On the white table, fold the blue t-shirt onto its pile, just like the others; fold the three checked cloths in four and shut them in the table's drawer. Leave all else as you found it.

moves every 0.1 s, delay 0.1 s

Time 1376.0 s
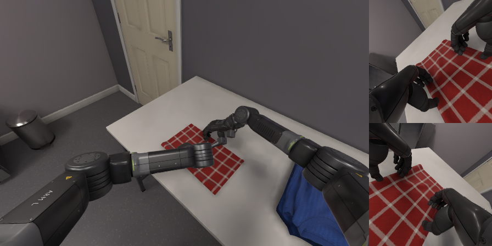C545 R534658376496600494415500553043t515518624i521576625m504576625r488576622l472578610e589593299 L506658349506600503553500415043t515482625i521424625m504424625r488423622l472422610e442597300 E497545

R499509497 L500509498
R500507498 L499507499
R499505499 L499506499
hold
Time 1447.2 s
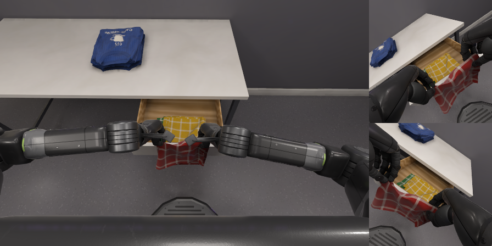C557 R517643317484598490490508599000t516545622i521560625m504560624r487556622l472558609e605599280 L479639317516598490488491401000t516456622i521443625m505444624r488446622l472445609e390586285 E500557

R500505518 L500505520
R500504519 L501505520e504496507
R500504519 L501506520
R501505519 L500506520
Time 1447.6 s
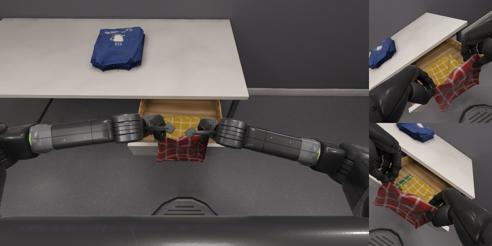C557 R517646324484598490490508599000t516545622i521560625m504560624r487556622l472558609e603599281 L479642325516598489488491401000t516456622i521443625m505444624r488446622l472445609e391586286 E500557

R501506517 L500506520
R501506517 L500506520
R500506518e496497507 L501506519
R500506518 L500507519
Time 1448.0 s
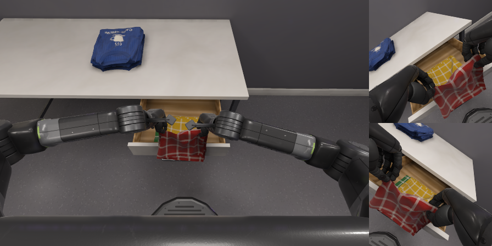C557 R517649331484598490490509599000t516545622i521560625m504560624r487556622l472558609e602599283 L479645333516598489488491401000t516456622i521443625m505444624r488446622l472445609e393586289 E500557

R500505518 L500506519
R500505516 L500506518
R500503510 L500503511
hold
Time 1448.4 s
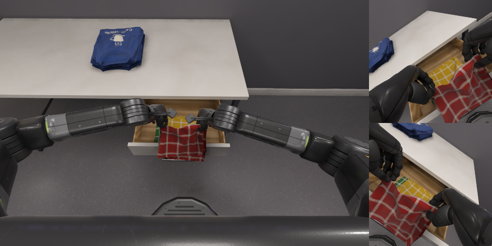C557 R517651339484598490490509599000t516545622i521560625m504560624r487556622l472558609e600598285 L479648341516598489488491401000t516456622i521443625m505444624r488446622l472445609e396586291 E500557

hold
R501498499
hold
hold
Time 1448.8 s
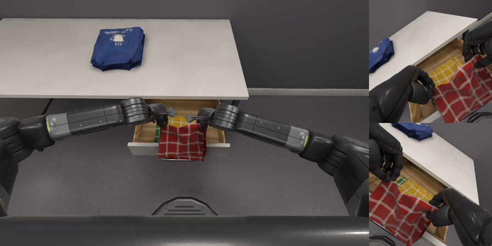C557 R517651339484598490490508599000t516545622i521560625m504560624r487556622l472558609e599598286 L479648341516598490488492401000t516456622i521443625m505444624r488446622l472445609e396587291 E500557

hold
R500499500
hold
hold
R501499499
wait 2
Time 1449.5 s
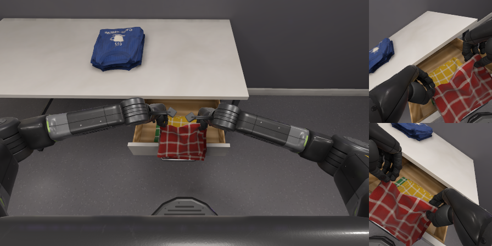C557 R517651339484598490490508599000t516545622i521560625m504560624r487556622l472558609e599598286 L479648341516598490488492401000t516456622i521443625m505444624r488446622l472445609e396587291 E500557

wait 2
R500503506 L500503507
R500507514 L500508514
R500509519 L501510518
R500509519 L501510518
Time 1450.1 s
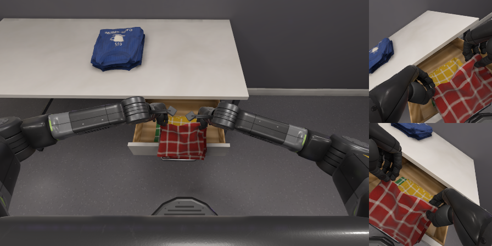C557 R517653342484598490490508599000t516545622i521560625m504560624r487556622l472558609e598598287 L479650344516598490488491401000t516456622i521443625m505444624r488446622l472445609e397587292 E500557

R500509518 L501510518e509500507
R501509517 L500510517
R500509516 L500510516
R500509516502500500500 L500511515501500500500
